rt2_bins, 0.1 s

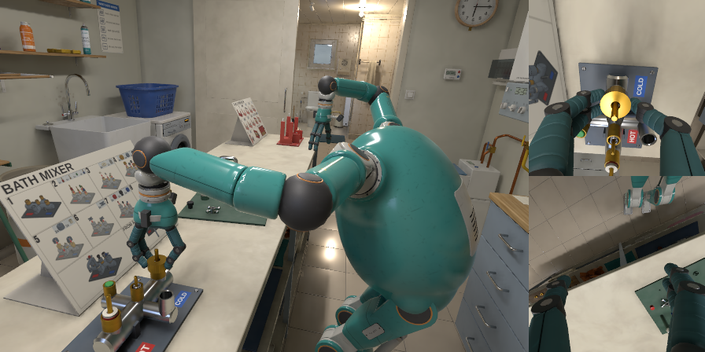R 345 -239 201, 0 -1 -100, 4 100 -1, 126, tips 0 -75 146, 12 74 147, -12 74 147. L 332 616 95, 3 0 -100, -94 -34 -3, 31, tips 0 24 145, 12 -24 146, -12 -24 146. Base. Camera -169 1000 501, 51 -80 -33, -84 -55 5

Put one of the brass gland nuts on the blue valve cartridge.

0 128 128 128 128 128 128 0 128 128 128 128 128 128 128 128 128 128 128 128 128 128 156 189 128 131 129 128 125 128 128 125 128 128 128 128
